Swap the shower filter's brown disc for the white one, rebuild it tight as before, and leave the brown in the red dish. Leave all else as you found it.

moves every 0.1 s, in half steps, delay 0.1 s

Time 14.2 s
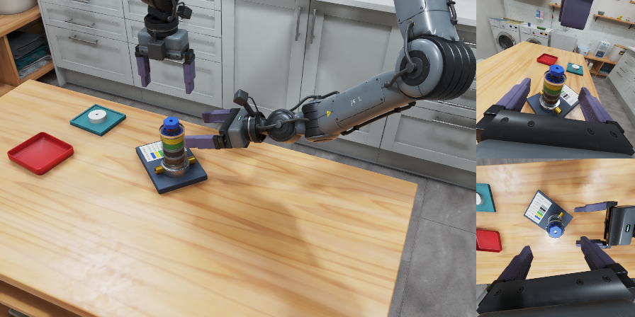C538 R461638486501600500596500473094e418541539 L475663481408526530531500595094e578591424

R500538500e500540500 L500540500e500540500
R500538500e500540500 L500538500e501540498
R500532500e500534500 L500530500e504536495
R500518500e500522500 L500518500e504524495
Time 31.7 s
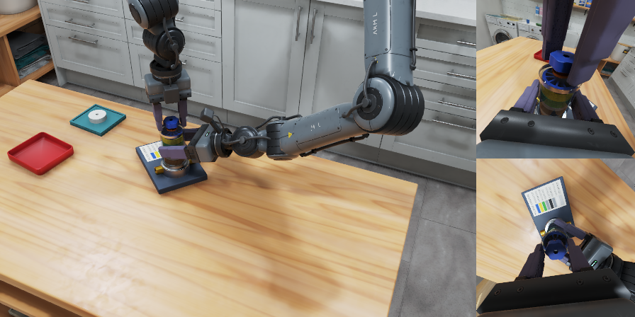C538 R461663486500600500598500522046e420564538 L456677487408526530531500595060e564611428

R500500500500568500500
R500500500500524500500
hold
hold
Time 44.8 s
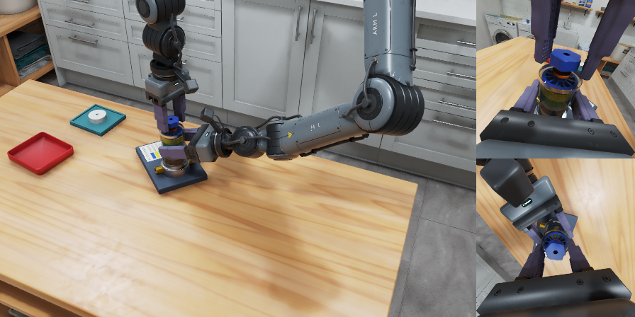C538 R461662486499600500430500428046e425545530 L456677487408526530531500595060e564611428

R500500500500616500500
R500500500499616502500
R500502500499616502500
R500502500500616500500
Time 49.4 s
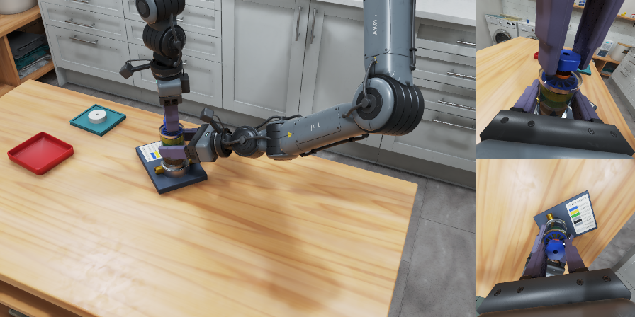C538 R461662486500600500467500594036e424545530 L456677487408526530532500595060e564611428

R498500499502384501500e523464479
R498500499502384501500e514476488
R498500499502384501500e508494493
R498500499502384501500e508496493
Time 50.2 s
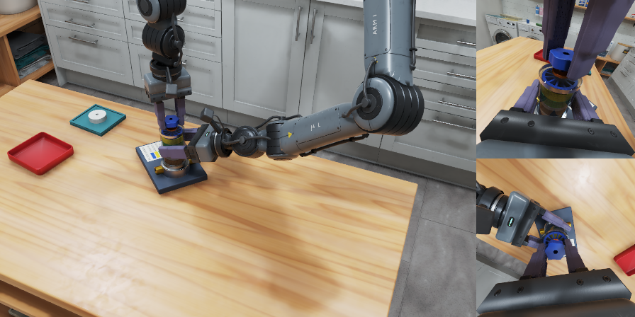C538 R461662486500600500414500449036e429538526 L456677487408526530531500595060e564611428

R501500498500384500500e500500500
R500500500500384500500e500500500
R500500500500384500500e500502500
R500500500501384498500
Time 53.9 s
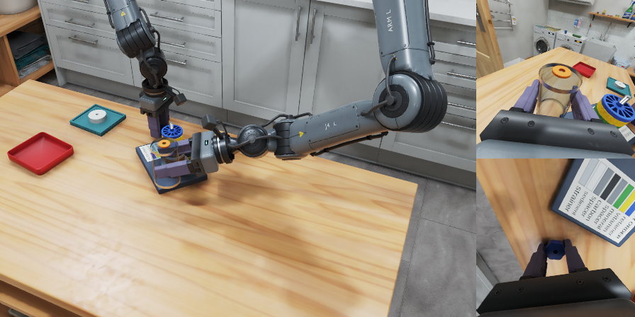C538 R444701532500600500459500409036e411579574 L456671457403525495495500600060e572608427

L501568486500494497500
L499546494
L502530501
L500512500
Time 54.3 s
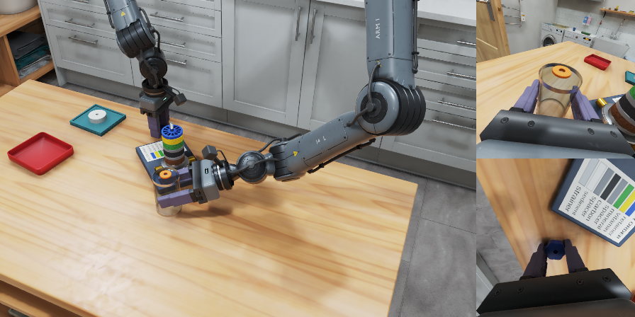C538 R444701532500600500459500409036e411579574 L456687453404526489489500599060e567615434

hold
L501502498
hold
R500500500 L500500500
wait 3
R500500500500500500534 L500500500500500500524
hold
hold
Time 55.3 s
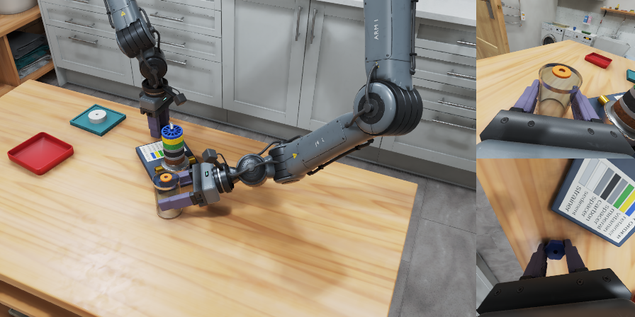C538 R444701532500600500459500409036e411579574 L456688453404526489489500599060e567616435

hold
hold
hold
R500498500 L502500501
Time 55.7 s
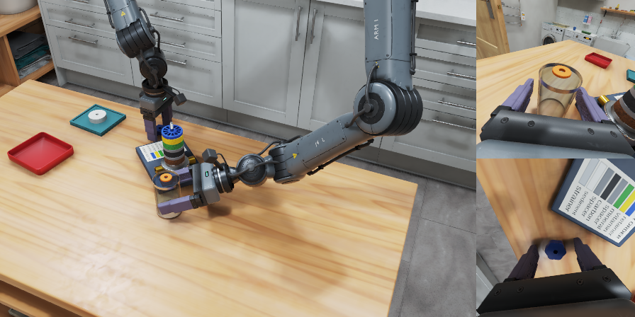C538 R444701532500600500459500409070e411579574 L456688453404526489489500599084e567616435

R500482500 L519500501
R500462500500502500500 L538500503
R504450495498506493500 L558498506
R506444489494512488500 L571496508
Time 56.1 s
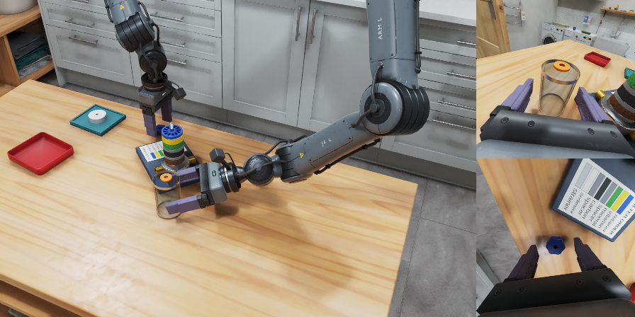C538 R445695532501600499457500409070e410576576 L461688453404526489489500599084e570615434

R509452484492518484500 L572496511
R511464478489522482500 L565494516500504500500
R509472477487524481500 L545490526500512500500
R509476477487524481500 L523486539500520503500
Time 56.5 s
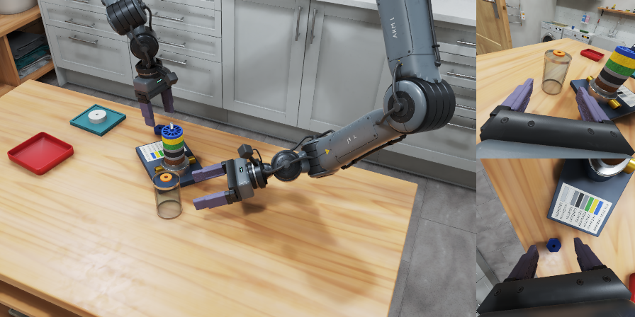C538 R447686528512599491445499417070e407571583 L476687457404527491491500600084e579612432

R509478477484524481500 L502482554500526503500
R509476477484524481500 L491480563500530500500
R509476477483524483500 L487480568500532500500
R509478474483524483500 L487480565500532500500
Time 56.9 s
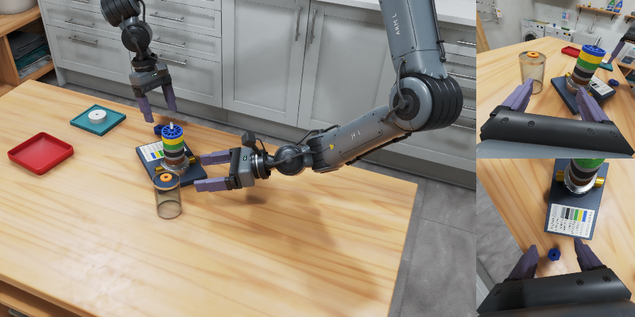C538 R449680523523594477430500428070e408570593 L477683469404526511511500599084e580609429

R508476476482524484500 L489482559500530500500e475486479
R508474476481524486500 L492484548500524500500e476488482
R508476476481524486500 L496490529500516500500
R508476476479524487500 L499496512
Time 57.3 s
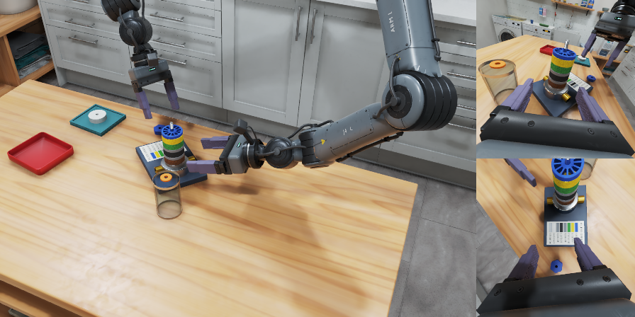C538 R450675517528587460418500442070e409571603 L474679481408525530531500595084e576606425

R508474476479524487500
R503474475478524489500
R503474475477524491500
R504476478479522492500
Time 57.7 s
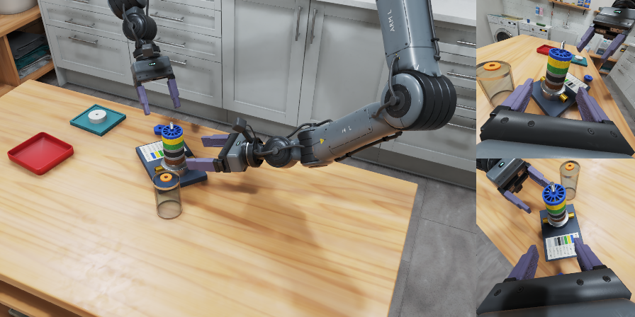C538 R452669512527577442409500458070e412573611 L474679481408526531532500595084e575605424

R503484485486514495500
R502494494494506498500
hold
hold
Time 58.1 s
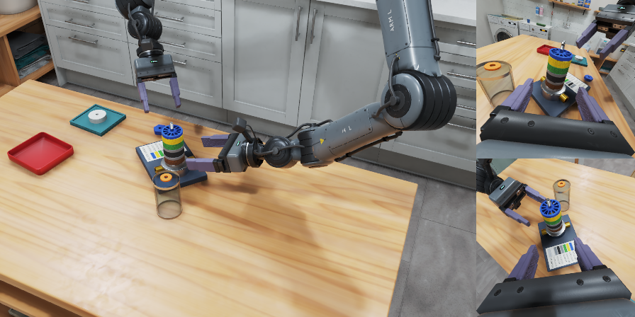C538 R452666509523571433406500467070e414575615 L474679481408526531532500595084e575605424

L481504509500500500495
L462508514
L451506516500500500495
L455504514
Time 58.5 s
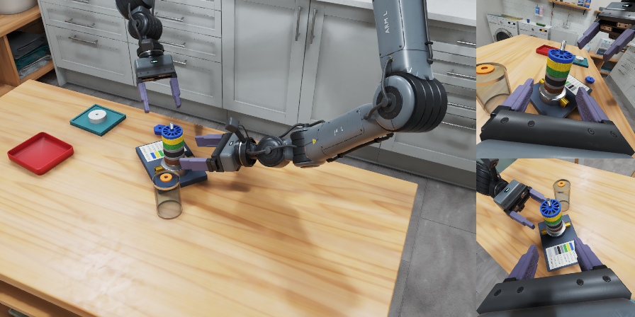C538 R452666509523571433406500467070e414575615 L469680483408525531532500595079e572607426

R500500500 L462502512500498500495
L467502511
L469500512500500500495
L471500509
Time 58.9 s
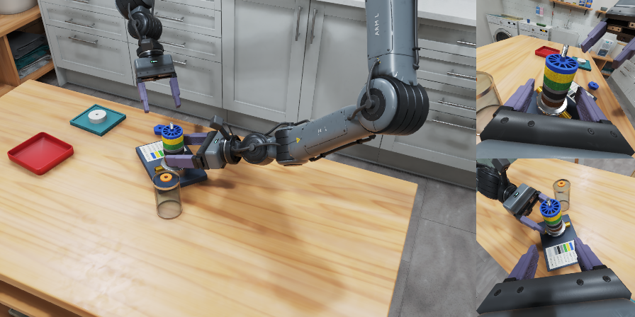C538 R452666510524571433406500467070e414575615 L461680486408525530531500595077e566611428

L484500505500500500495
hold
hold
hold
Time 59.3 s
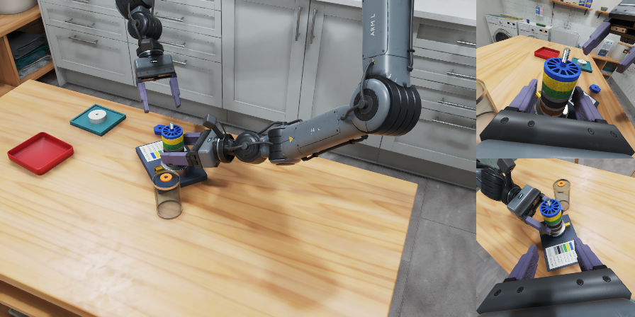C538 R452666509524571433406500467070e414575615 L458680487408525530531500595069e564612429

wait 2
L500500500500500500495
hold
L500500500500500500495
L500500500500500500495
hold
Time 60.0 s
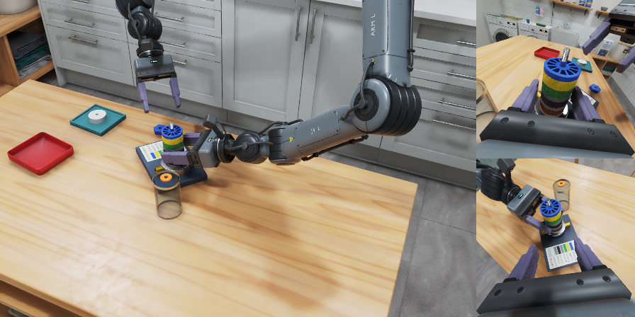C538 R452666509524571433406500467070e414575615 L458680487408525530531500595064e564612429

L500500500500500500495
hold
L500500500500500500495
hold
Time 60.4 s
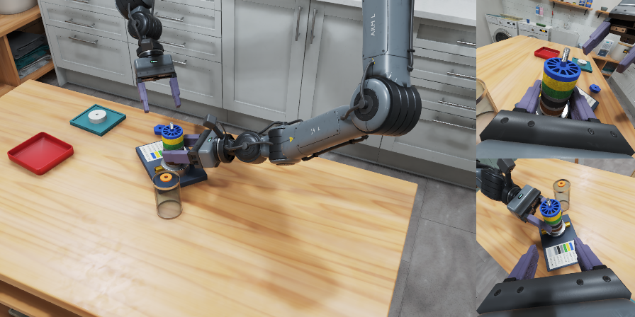C538 R452666509524571433406500467070e414575615 L458680487408525530531500595055e564612429

L500500500500500500495
hold
L500500500500500500495
L500490500
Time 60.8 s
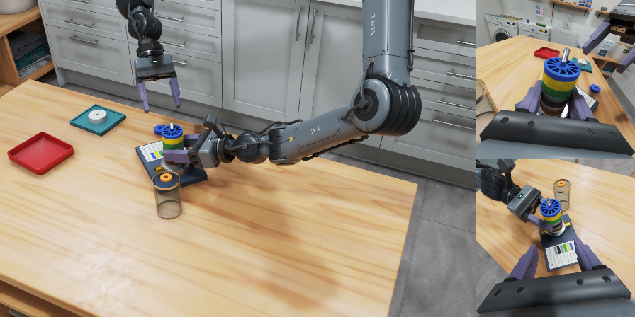C538 R452666509524571433406500467070e414575615 L458680487408525530531500595051e564612429

L500472500
L500456500500500500504
L500448500
L500446500
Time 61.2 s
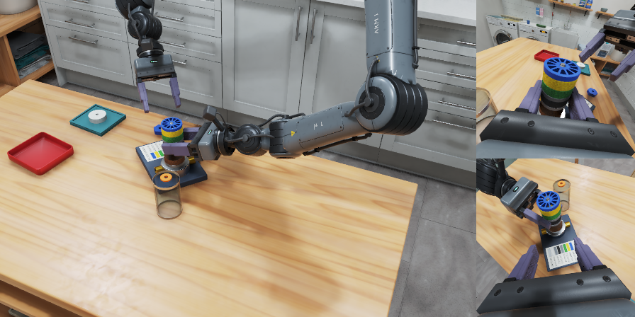C538 R452666509524571433406500467070e414575615 L458674487408526530531500595051e565609427

L500446500
L500446500
L500446500
R504506488 L500448500e503474480
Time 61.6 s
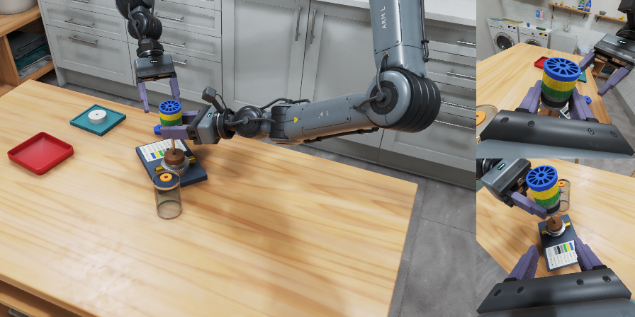C538 R452666509524571433406500467070e414575615 L458662487408526530531500595051e568604422

R510520470 L501452498
R517532450 L511464496
R522540439e493538428 L524478491
R523542435 L542492486
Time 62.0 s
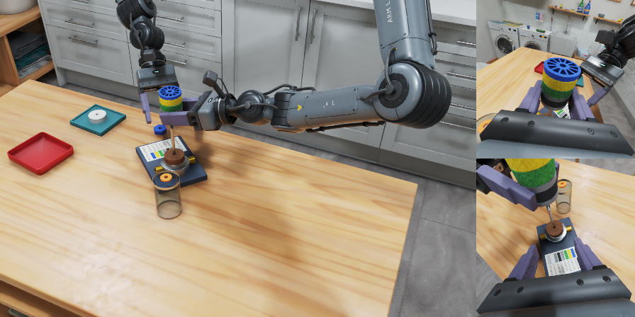C538 R455672502524571433406500466070e414579609 L460653486408526530531500595051e569599418

R523540435 L557498480
R522536444 L568500478
R515530456 L572500476
R509524467500500500500 L572500476
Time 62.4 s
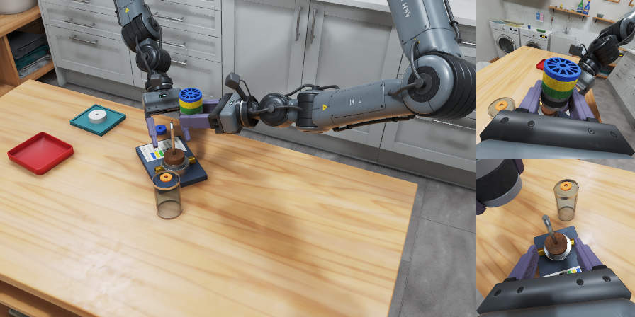C538 R460680488524571433406500466070e414588593 L473652482408526530531500595051e579594416

R509520474 L571500475
R506514482 L563500479
R503506492 L547500483
L529500491
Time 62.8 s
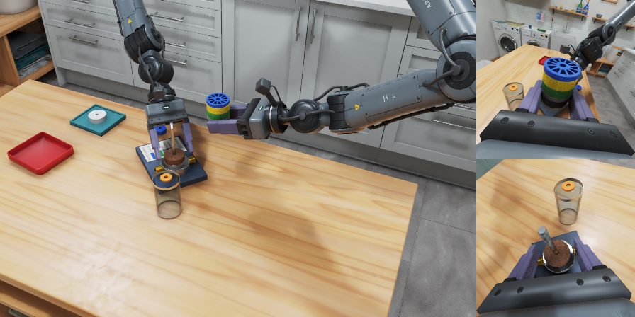C538 R462684483524571433406500466070e416592587 L487652477408526530531500595051e591586415

L512500497
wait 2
R500500500500500500495
hold
R500500500500500500495
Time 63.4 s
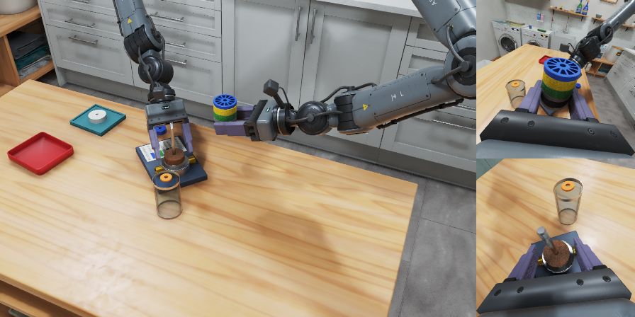C538 R461684483524571433406500466070e416592586 L490652476408525530531500595051e593584415

hold
R500500500500500500495
hold
R500500500500500500495
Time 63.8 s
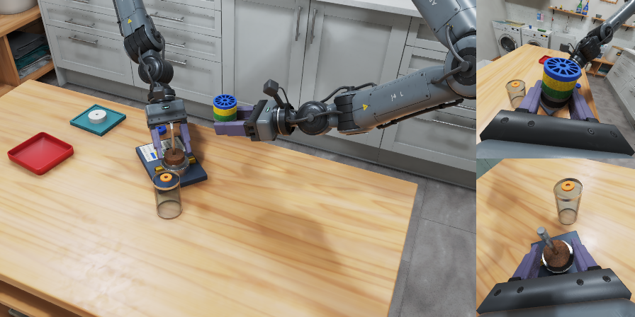C538 R461684483524571433406500466060e416592586 L490652476408526530531500595051e593584415

hold
R500500500500500500495
hold
R500500500500500500495
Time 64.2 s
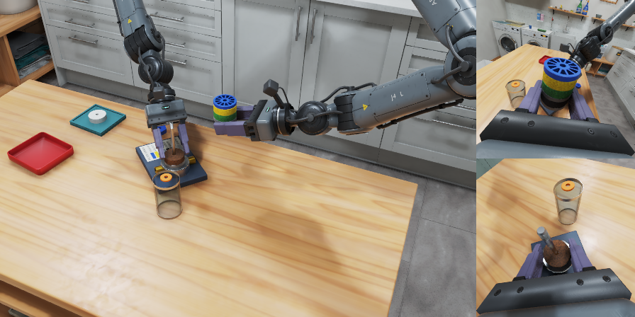C538 R461684483524571433406500466050e416592586 L490652476408525530531500595051e593584415

hold
R500496500500500500495
R500476500500500500504
R500454503
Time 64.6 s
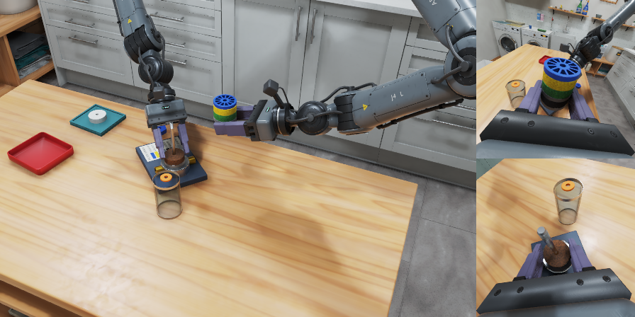C538 R462684484524571433406500466050e416592586 L490652476408526530531500595051e593584415

R499442502
R500436500
R500434500
R500434500e484462508
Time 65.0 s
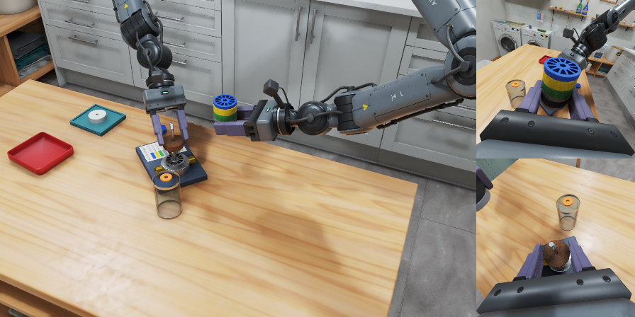C538 R461672484524571433406500467050e413586589 L490652476408525530531500595051e593584415

R500434500e485462507
R499436502e487464508
R493446502
R480458503500504500500
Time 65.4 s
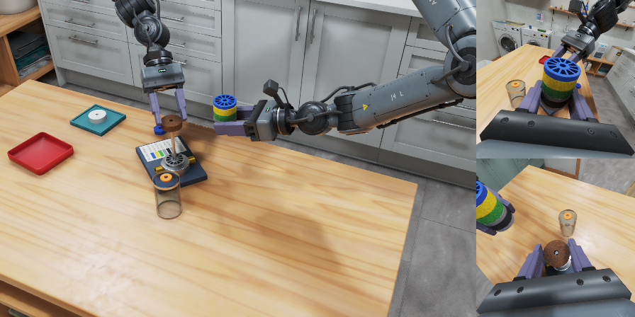C538 R461657484524571433406500467050e410578591 L490652476408526530531500595051e593584415

R454476508500510500500
R426492513500514500500
R407500516500518500500
R397506518500520500500
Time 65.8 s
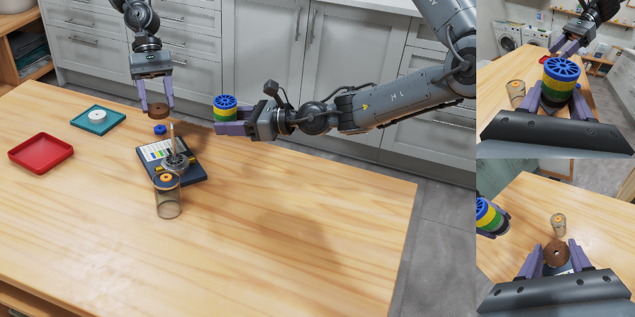C538 R452651486519571432404500473050e409573597 L490652476408526530531500595051e593584415

R396516520500520500500
R396524520500520500500
R397532518500520500500
R399540520500520500500
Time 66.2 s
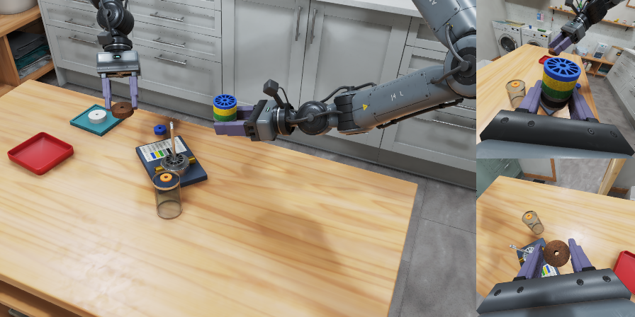C538 R429654490509571430401500487050e410571605 L490652476408526530531500595051e593584415

R401544519499520502500
R403546518499520502500e501508496
R403546518500518500500e500510490
R403546518500518500500e502516487
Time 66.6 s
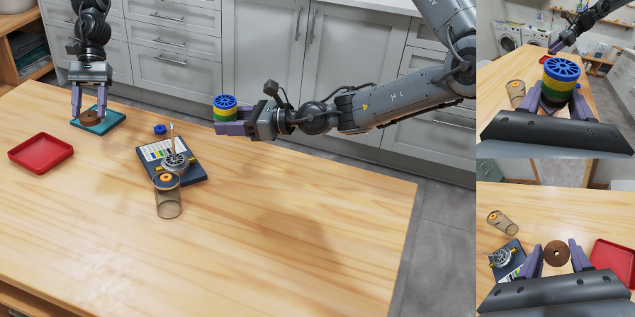C538 R407664494498571429400500502050e411573607 L490652476408526530531500595051e593584415

R403546520500520500500
R404546519500520500500
R404546519500520500500
R409544520502518501500
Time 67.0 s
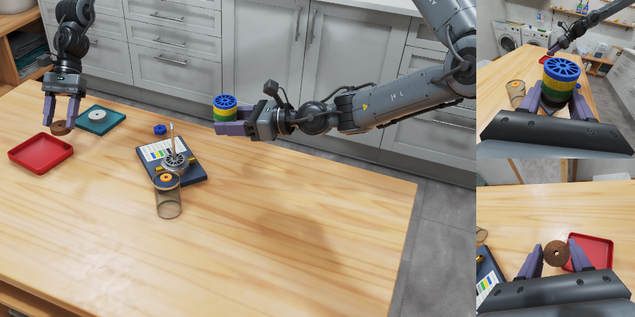C538 R385674498489571430401501516050e412578603 L490652476408526530531500595051e593584415

R427534515500514503500
R447524511499510502500
R472514507500506500500
hold
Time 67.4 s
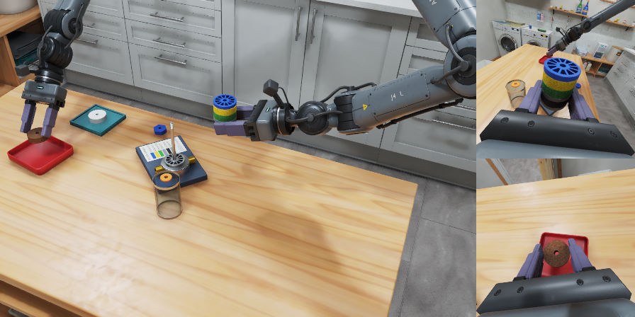C538 R369682501481570431404500527050e413583597 L490652476408526530531500595051e593584415

hold
hold
R500522500
R500544500
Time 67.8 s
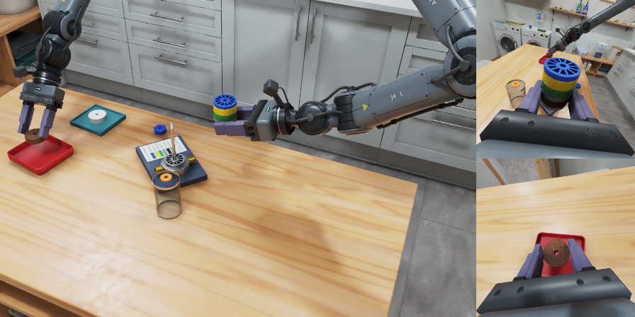C538 R368683501480570432404500528050e413583597 L490652476408525530531500595051e593584415

R502554497
R500552500
R499538502
R500522500
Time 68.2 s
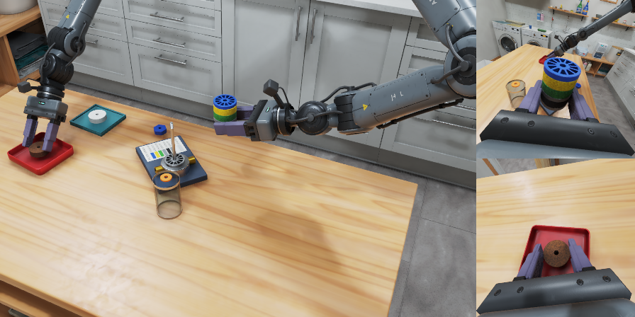C538 R368694501481571432404500528050e416590591 L490652476408526530531500595051e593584415

R500510500
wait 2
R500502500500500500516
hold
R500502500
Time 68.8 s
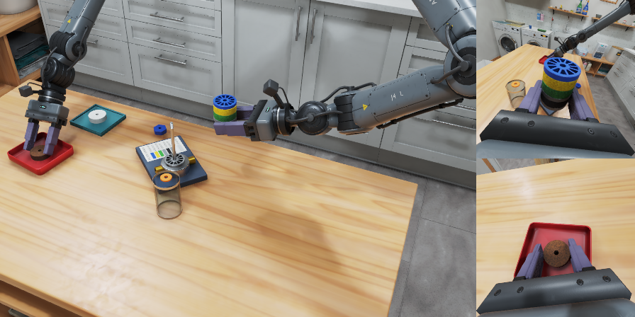C538 R368696501480570432404500528050e417592589 L490652476408525530531500595051e593584415

hold
hold
hold
R499486502
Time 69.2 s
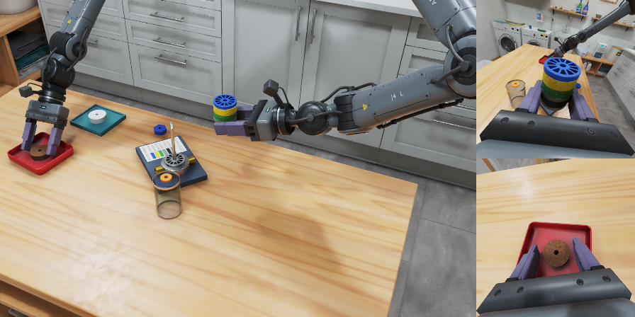C538 R368697501480570432404500528066e417592589 L490652476408526530531500595051e593584415

R502462504
R503448512
R511448523500502500500
R524460538500504500500
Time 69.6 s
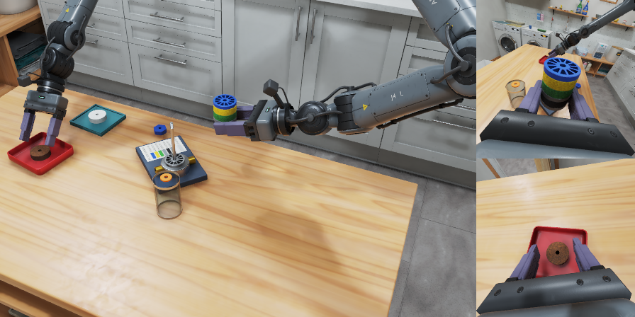C538 R368688503480570432404500528066e415588594 L490652476408525530531500595051e593584415

R542476558500506500500
R551488575500508500500
R559494586500508500500
R560496587498508499500
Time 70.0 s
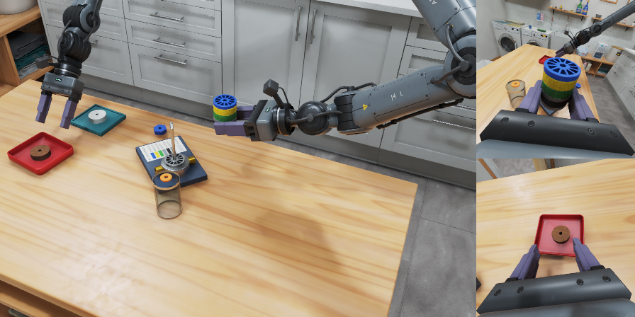C538 R378683517476571433406499533066e415581610 L490652476408526530531500595051e593584415

R562494588498508499500e524472575
R560494587500510500500e525470568
R559494586500510500500
R553496576500508500500
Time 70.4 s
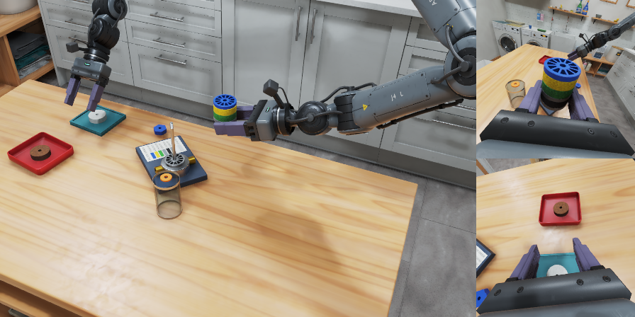C538 R391682536471571435408500540066e421575627 L490652476408525530531500595051e593584415

R541496560500506500500
R524498535
R508498513
R502500501
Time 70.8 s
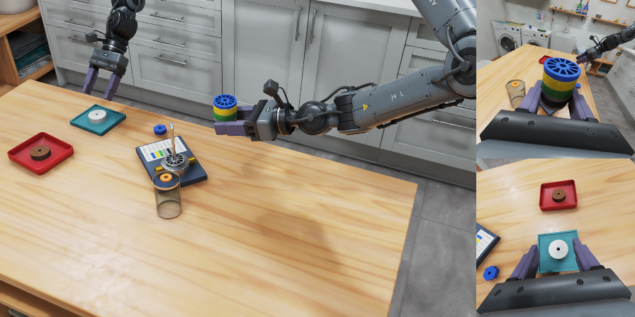C538 R399681548469571436410500544066e426571637 L490652476408525530531500595051e593584415

hold
hold
R494520491500500500504
R490538483
R490546480
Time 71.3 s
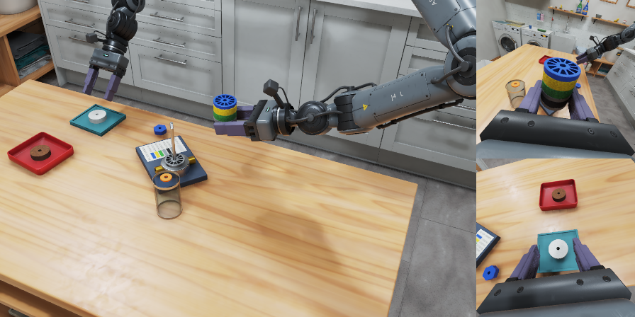C538 R398683547469571436410500543066e425572636 L490652476408525530531500595051e593584415

R492546484
R493542490
R496532492
R500518497
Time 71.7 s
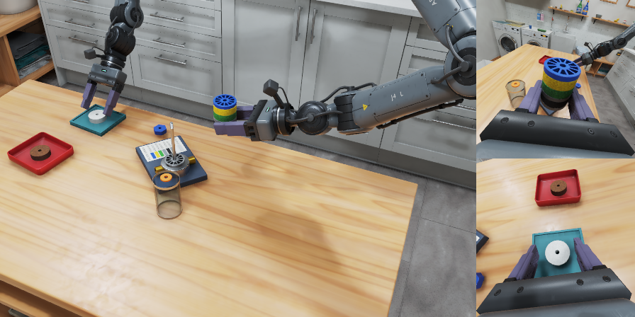C538 R396693543469571436410500543070e424580629 L490652476408526530531500595051e593584415

hold
hold
hold
R498500499500500500495
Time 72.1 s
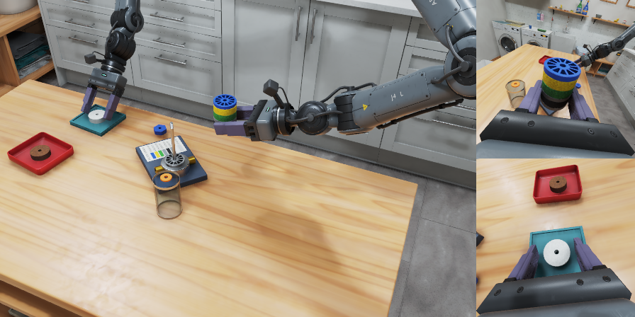C538 R396695543469571436410500543070e424582628 L490652476408525530531500595051e593584415

hold
R500500500500500500495
hold
hold
R500500500500500500495
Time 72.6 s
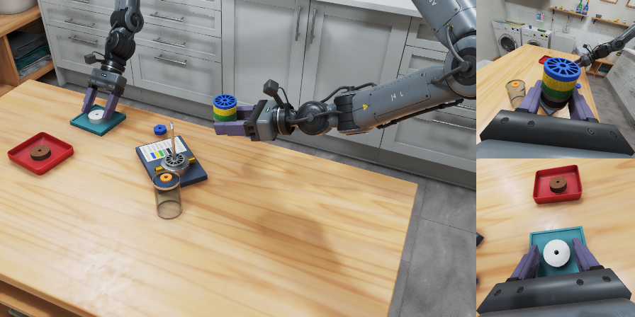C538 R396695543469571436410500543065e424582628 L490652476408526530531500595051e593584415

hold
R500500500500500500495
hold
R500500500500500500495
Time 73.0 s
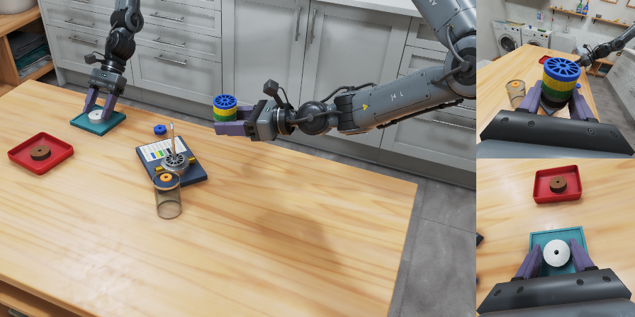C538 R396695543469571436410500543055e424582628 L490652476408526530531500595051e593584415

hold
R500500500500500500495
hold
R500500500500500500495
R500496500500500500504
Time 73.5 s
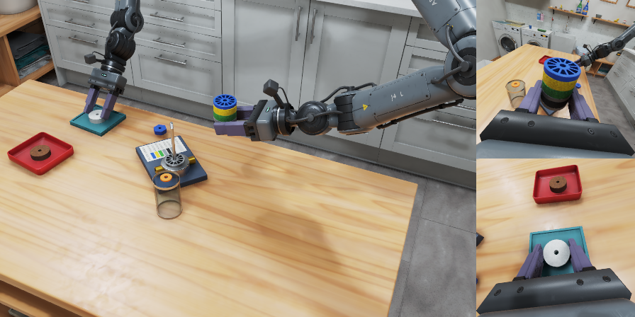C538 R396695543469571436410500543050e424582628 L490652476408526530531500595051e593584415

R502478497
R506458492500498500500
R523448479500492500500
R540448462500486500500
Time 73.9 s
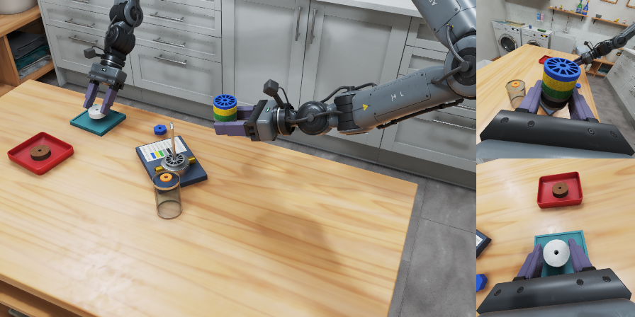C538 R397689542470571436409500542050e424579630 L490652476408525530531500595051e593584415

R554448448500482500500e492478501
R559448439498478499500e489480494
R562448439498476499500
R564448440500476500500
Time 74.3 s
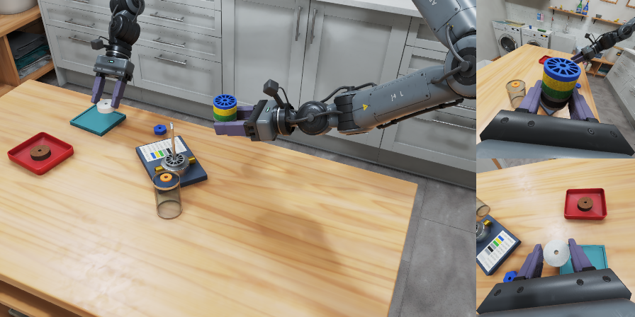C538 R410677530480570432404500529050e422574631 L490652476408525530531500595051e593584415

R566448441500478500500
R565446439500478500500
R564448440500476500500
R564448440501476498500
